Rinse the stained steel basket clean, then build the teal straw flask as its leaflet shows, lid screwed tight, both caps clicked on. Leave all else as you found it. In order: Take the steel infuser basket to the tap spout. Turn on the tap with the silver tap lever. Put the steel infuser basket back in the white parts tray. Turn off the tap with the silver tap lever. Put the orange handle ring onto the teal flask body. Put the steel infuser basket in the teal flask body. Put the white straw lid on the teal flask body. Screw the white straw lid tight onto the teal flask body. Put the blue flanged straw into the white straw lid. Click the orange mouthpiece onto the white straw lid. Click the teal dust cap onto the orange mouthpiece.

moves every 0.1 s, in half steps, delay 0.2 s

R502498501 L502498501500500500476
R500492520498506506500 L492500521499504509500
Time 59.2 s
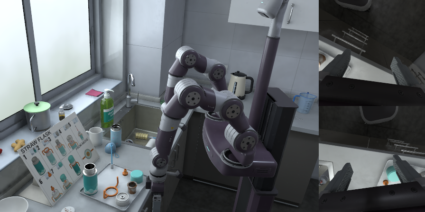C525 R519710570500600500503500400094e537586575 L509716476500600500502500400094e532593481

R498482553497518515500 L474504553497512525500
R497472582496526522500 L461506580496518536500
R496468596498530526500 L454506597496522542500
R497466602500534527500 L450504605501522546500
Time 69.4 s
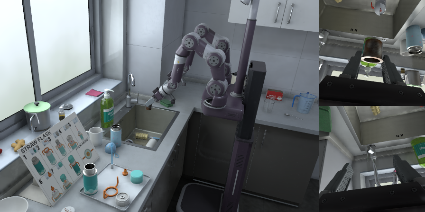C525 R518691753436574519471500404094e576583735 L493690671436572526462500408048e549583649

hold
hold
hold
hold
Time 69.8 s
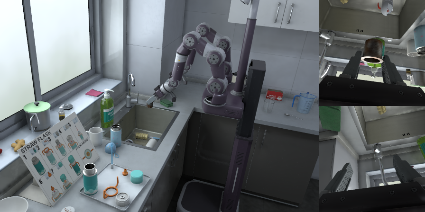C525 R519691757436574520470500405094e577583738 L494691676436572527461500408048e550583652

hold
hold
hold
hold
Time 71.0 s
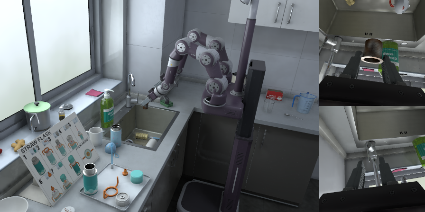C525 R497702765428569504493498400034e563601752 L484704697441573534450500413048e539599666

R420538531501476516500 L467550580500510500500
R424536526502480514500 L467550580500510497500
R439532515502488511500 L468548578501510498500
R454528501 L468548578500510500500
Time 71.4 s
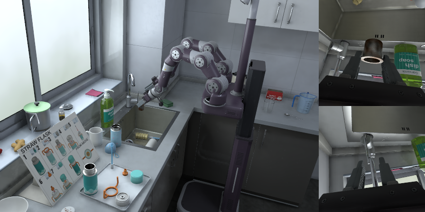C525 R479711772422562490511499401034e555618761 L477715714444574538443500418048e534613675

R465524494500498503500 L467548575500508500500
R471520492 L468548574500508500500
R484510495 L472548566500506500500
L474548556500504500500
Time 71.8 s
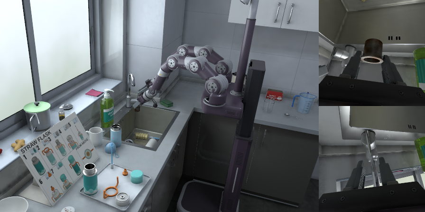C525 R469717773420559487516499401034e551628761 L469727732448575541438500422048e531630682

L482546534
L491544516502502501500
L495538506
L495532504
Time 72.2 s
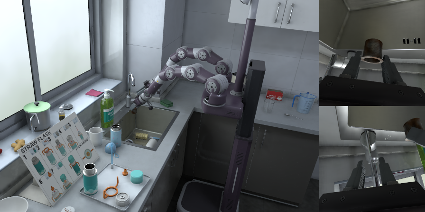C525 R468718773420559487515500401034e551629761 L463739742450575542435500424048e531647685

L498520503
L500506500
hold
hold
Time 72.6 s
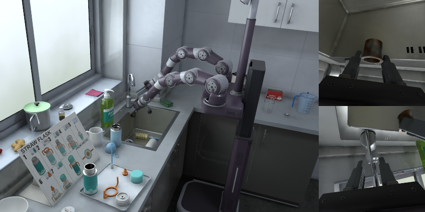C525 R468718773420559487515500401034e551629761 L462744743450575543435500424048e531654685

hold
hold
R501498496
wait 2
R502496497
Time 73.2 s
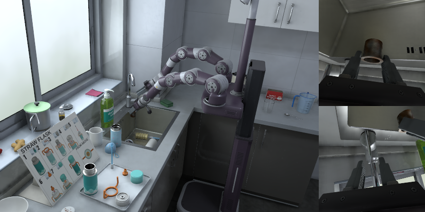C525 R468718773420559487515500401034e551629761 L462744743449575543435500424048e531654685

hold
hold
R502498494502500501466
hold
R502496494
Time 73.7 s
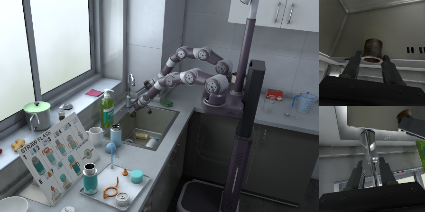C525 R468718772420559487515500401034e551629760 L462744743449575543435500424048e531654685

R505496494
R510496493497500510500
R515496493495500521500
R518496496494500525500
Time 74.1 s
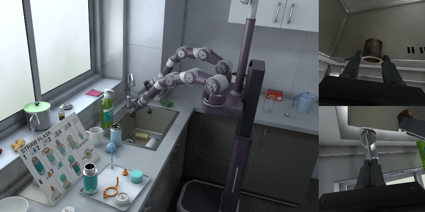C525 R468718773419558488515501401007e551629761 L462744743449575543435500424048e531654685

R518496496492498524500
R518496496492498524500
R518496496493498522500
R514494495495500514500
